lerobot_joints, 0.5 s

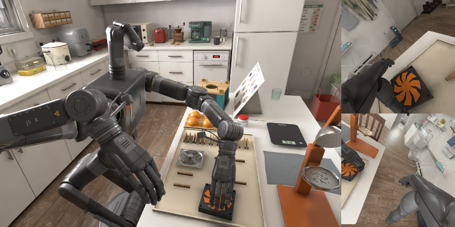R joints 71 125 -37 131 101 -73 37, 275 -457 1067, 0 0 -100, 94 -35 0, 96, tips 15 -12 123, 21 106 124, 4 106 125, -13 107 122, -28 104 102. L joints 86 -13 -85 52 100 -60 -41, 467 -236 832, 0 0 -100, 17 99 0, 96, tips 15 31 111, 21 -124 112, 4 -125 113, -12 -125 109, -29 -121 88. Torso joints 218. Base. Camera 444 -799 1452, -21 86 -47, 98 20 -6
{"right_j1.pos": 70.9, "right_j2.pos": 125.4, "right_j3.pos": -36.6, "right_j4.pos": 130.9, "right_j5.pos": 100.6, "right_j6.pos": -73.1, "right_j7.pos": 37.1, "right_grip.pos": 100, "right_thumb_x.pos": 15.0, "right_thumb_y.pos": -12.0, "right_thumb_z.pos": 123.1, "right_index_x.pos": 21.1, "right_index_y.pos": 105.6, "right_index_z.pos": 124.2, "right_middle_x.pos": 4.0, "right_middle_y.pos": 106.3, "right_middle_z.pos": 125.3, "right_ring_x.pos": -12.5, "right_ring_y.pos": 106.7, "right_ring_z.pos": 121.6, "right_little_x.pos": -28.1, "right_little_y.pos": 104.4, "right_little_z.pos": 102.2, "left_j1.pos": 85.5, "left_j2.pos": -12.7, "left_j3.pos": -84.6, "left_j4.pos": 52.4, "left_j5.pos": 100.3, "left_j6.pos": -60.2, "left_j7.pos": -41.3, "left_grip.pos": 100, "left_thumb_x.pos": 14.9, "left_thumb_y.pos": 31.2, "left_thumb_z.pos": 111.4, "left_index_x.pos": 21.0, "left_index_y.pos": -124.4, "left_index_z.pos": 111.7, "left_middle_x.pos": 3.9, "left_middle_y.pos": -125.4, "left_middle_z.pos": 113.1, "left_ring_x.pos": -12.4, "left_ring_y.pos": -125.5, "left_ring_z.pos": 109.3, "left_little_x.pos": -29.4, "left_little_y.pos": -121.3, "left_little_z.pos": 88.0, "t1.pos": 218.2, "forward.pos": 0.0, "left.pos": 0.0, "turn_left.pos": 0.0}

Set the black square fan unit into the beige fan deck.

{"right_j1.pos": 70.9, "right_j2.pos": 125.4, "right_j3.pos": -36.6, "right_j4.pos": 130.9, "right_j5.pos": 100.6, "right_j6.pos": -73.1, "right_j7.pos": 37.1, "right_grip.pos": 100, "right_thumb_x.pos": 14.9, "right_thumb_y.pos": -12.0, "right_thumb_z.pos": 123.1, "right_index_x.pos": 21.1, "right_index_y.pos": 105.6, "right_index_z.pos": 124.3, "right_middle_x.pos": 3.9, "right_middle_y.pos": 106.3, "right_middle_z.pos": 125.3, "right_ring_x.pos": -12.6, "right_ring_y.pos": 106.7, "right_ring_z.pos": 121.6, "right_little_x.pos": -28.1, "right_little_y.pos": 104.3, "right_little_z.pos": 102.2, "left_j1.pos": 79.5, "left_j2.pos": -13.7, "left_j3.pos": -85.5, "left_j4.pos": 48.2, "left_j5.pos": 97.9, "left_j6.pos": -57.4, "left_j7.pos": -46.2, "left_grip.pos": 100, "left_thumb_x.pos": 15.0, "left_thumb_y.pos": 31.4, "left_thumb_z.pos": 111.2, "left_index_x.pos": 21.0, "left_index_y.pos": -124.9, "left_index_z.pos": 111.4, "left_middle_x.pos": 3.9, "left_middle_y.pos": -125.6, "left_middle_z.pos": 112.6, "left_ring_x.pos": -12.4, "left_ring_y.pos": -125.1, "left_ring_z.pos": 109.6, "left_little_x.pos": -29.0, "left_little_y.pos": -121.3, "left_little_z.pos": 88.0, "t1.pos": 218.2, "forward.pos": 0.0, "left.pos": 0.0, "turn_left.pos": 0.0}
